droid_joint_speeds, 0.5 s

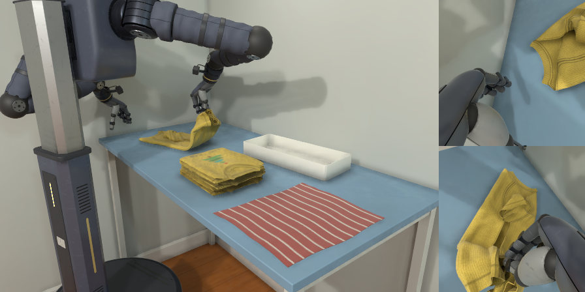R joints 67 56 -90 117 83 -55 -29, 403 -156 152, -1 -17 -99, 6 98 -17, 0, tips 15 44 122, 16 57 126, 3 53 124, -13 49 121, -28 51 109. L joints -40 4 -5 141 -12 -66 20, 286 220 82, 0 0 -100, -98 -21 0, 96, tips 15 12 123, 21 -106 124, 4 -106 125, -13 -107 122, -28 -104 102. Torso joints 803. Base. Camera -649 -1007 442, 77 56 -30, 58 -81 -2

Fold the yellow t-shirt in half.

[0.14, -0.42, 0.01, -0.04, -0.14, -0.31, 0.44, 1.00, 0.000, 0.000, 0.000, 0.000, 0.000, 0.000, 0.000, 0.000, 0.000, 0.000, 0.000, 0.000, 0.000, 0.000, 0.000, 0.00, 0.00, 0.00, 0.00, 0.00, 0.00, 0.00, 0.00, 0.000, 0.000, 0.000, 0.000, 0.000, 0.000, 0.000, 0.000, 0.000, 0.000, 0.000, 0.000, 0.000, 0.000, 0.000, 0.000, 0.000, 0.000, 0.000]
